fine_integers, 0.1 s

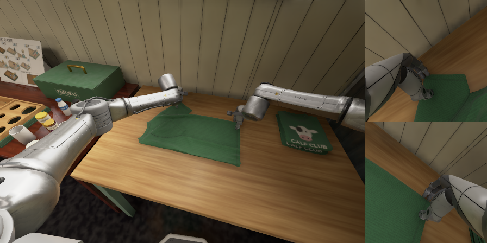R 704 -209 20, 4 0 -100, 99 -12 4, 39, tips 14 23 134, 25 78 135, 7 79 135, -12 79 131. L 837 119 17, 3 0 -100, -99 13 -3, 40, tips 14 -22 134, 25 -79 135, 6 -79 135, -11 -79 132. Base. Head 7 46. Camera 136 9 592, 69 8 -72, 12 -99 0
70397,-20872,1989,23336,20607,400,3937,1398,2280,13438,2496,7813,13533,661,7860,13520,-1156,7900,13143,83658,11931,1747,-20583,23411,-353,4022,1391,-2228,13420,2488,-7868,13533,643,-7873,13524,-1146,-7881,13159,0,0,0,1197,7992

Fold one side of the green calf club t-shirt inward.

70451,-20893,1791,23341,20610,391,3916,1431,2303,13355,2494,7819,13531,658,7866,13516,-1153,7906,13140,83651,11915,1373,-20605,23403,-386,3987,1440,-2237,13431,2485,-7896,13532,641,-7834,13528,-1150,-7887,13156,26,14,-4,1195,7992
